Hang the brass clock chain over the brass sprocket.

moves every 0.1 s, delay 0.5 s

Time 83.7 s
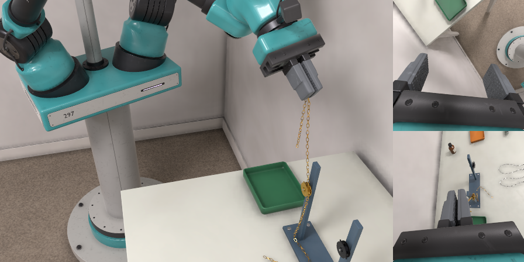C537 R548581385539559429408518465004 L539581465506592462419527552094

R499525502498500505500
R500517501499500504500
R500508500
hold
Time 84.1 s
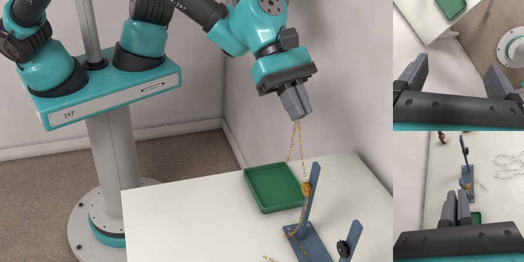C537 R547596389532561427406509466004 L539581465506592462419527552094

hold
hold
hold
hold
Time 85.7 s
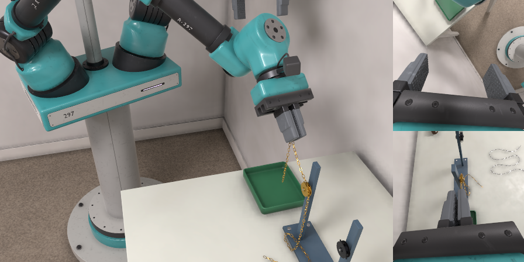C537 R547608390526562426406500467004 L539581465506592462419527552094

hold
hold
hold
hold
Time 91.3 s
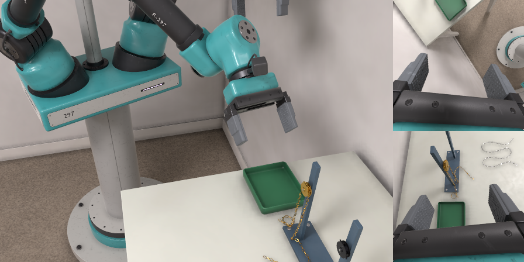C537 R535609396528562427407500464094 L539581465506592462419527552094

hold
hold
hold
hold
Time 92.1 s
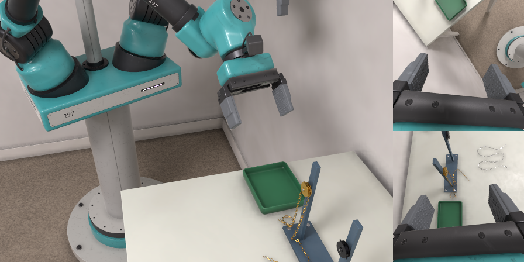C537 R532600396527564428407500464094 L539581465506592462419527552094

hold
hold
hold
hold
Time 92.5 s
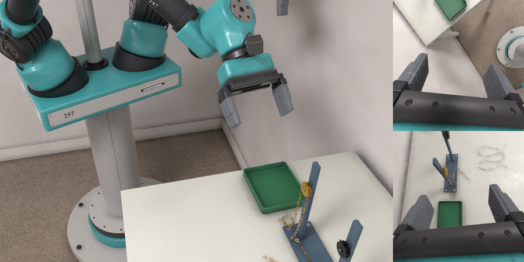C537 R532600396527564428407500464094 L539581465506592462419527552094

done
